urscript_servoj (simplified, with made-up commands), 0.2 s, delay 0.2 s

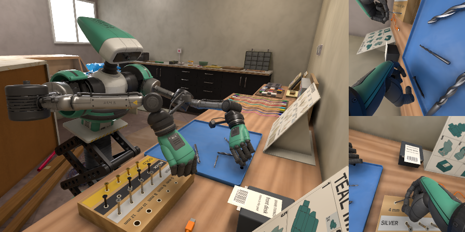R joints 123 57 -103 91 88 -67 61, 631 -251 79, -13 33 -93, 92 -31 -24, 0, tips 18 37 106, 19 51 108, 7 44 68, -10 42 60, -22 41 55. L joints 89 5 -52 44 71 -55 -76, 771 -19 30, 59 2 -81, -2 100 1, 16, tips 17 -25 106, 17 -69 107, 6 -43 74, -10 -40 66, -22 -39 60. Torso joints 136. Base. Camera 862 -737 426, -46 83 -32, 87 49 4
right: servoj([2.1539, 0.9962, -1.7972, 1.5881, 1.5414, -1.1713, 1.0615])
right: rq_move(255)
right: set_thumb([0.018, 0.037, 0.106])
right: set_index([0.019, 0.051, 0.108])
right: set_middle([0.007, 0.044, 0.068])
right: set_ring([-0.010, 0.042, 0.060])
right: set_little([-0.022, 0.041, 0.055])
left: servoj([1.5545, 0.0871, -0.9055, 0.7760, 1.2381, -0.9684, -1.3271])
left: rq_move(212)
left: set_thumb([0.017, -0.025, 0.106])
left: set_index([0.017, -0.069, 0.107])
left: set_middle([0.006, -0.043, 0.074])
left: set_ring([-0.010, -0.040, 0.066])
left: set_little([-0.022, -0.039, 0.060])
set_torso([0.136])
set_base([0.000, 0.000, 0.0000])

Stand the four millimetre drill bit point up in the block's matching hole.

right: servoj([2.1998, 0.9730, -1.8349, 1.7087, 1.3406, -1.2196, 1.1922])
right: rq_move(254)
right: set_thumb([0.018, 0.041, 0.104])
right: set_index([0.020, 0.047, 0.105])
right: set_middle([0.007, 0.044, 0.067])
right: set_ring([-0.010, 0.041, 0.060])
right: set_little([-0.021, 0.040, 0.055])
left: servoj([1.5550, 0.0866, -0.9053, 0.7748, 1.2385, -0.9685, -1.3278])
left: rq_move(211)
left: set_thumb([0.016, -0.024, 0.106])
left: set_middle([0.006, -0.044, 0.073])
left: set_little([-0.021, -0.039, 0.060])
set_base([0.000, 0.000, 0.0003])
